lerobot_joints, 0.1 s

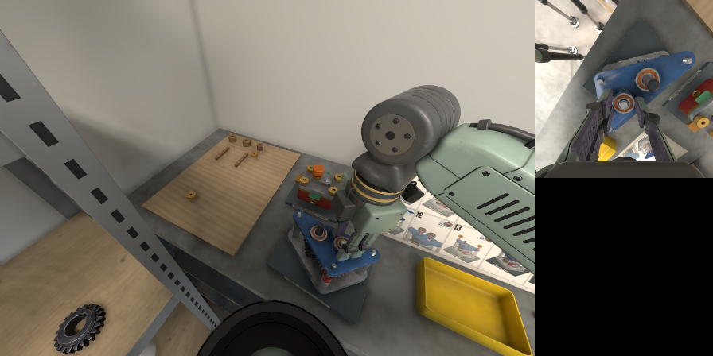R joints 107 105 -52 138 129 -102 -63, 436 -134 141, 0 0 -100, 97 23 0, 33. Torso joints 618. Base. Head 3 44. Camera 238 4 492, 72 4 -69, 5 -100 0
{"j1.pos": 107.1, "j2.pos": 104.8, "j3.pos": -52.2, "j4.pos": 137.6, "j5.pos": 128.8, "j6.pos": -102.2, "j7.pos": -63.4, "grip.pos": 28, "t1.pos": 618.2, "forward.pos": 0.0, "left.pos": 0.0, "turn_left.pos": 0.0, "pan.pos": 3.1, "tilt.pos": 43.9}

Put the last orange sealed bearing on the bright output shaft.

{"j1.pos": 107.1, "j2.pos": 104.8, "j3.pos": -52.2, "j4.pos": 137.5, "j5.pos": 128.7, "j6.pos": -102.2, "j7.pos": -63.4, "grip.pos": 21, "t1.pos": 618.2, "forward.pos": 0.1, "left.pos": 0.0, "turn_left.pos": 0.0, "pan.pos": 3.1, "tilt.pos": 43.9}
